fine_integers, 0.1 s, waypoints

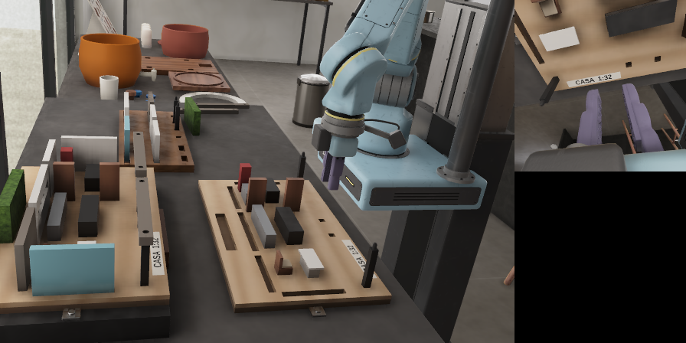R 376 461 151, 1 1 -100, 0 -100 -1, 22. Base. Camera 719 1223 508, -24 -89 -40, -97 22 11
37642,46071,15093,-31360,3,-84,2228,0,0,0

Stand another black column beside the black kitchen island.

41776,33910,15141,-31443,-7,-36,2229,3,-13,1
